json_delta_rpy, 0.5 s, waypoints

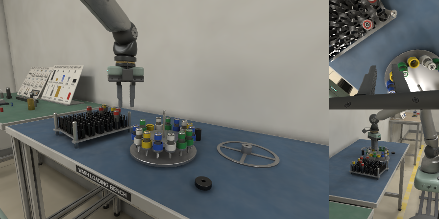R 473 126 139, -1 0 -100, 82 -57 0, 27. Camera 63 -293 243, 82 53 -21, 55 -84 3

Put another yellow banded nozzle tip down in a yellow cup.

{"arm": {"position": {"x": 68.6, "y": 147.6, "z": -14.3}, "rotation": {"roll": 0.5, "pitch": -0.1, "yaw": -10.5}}}
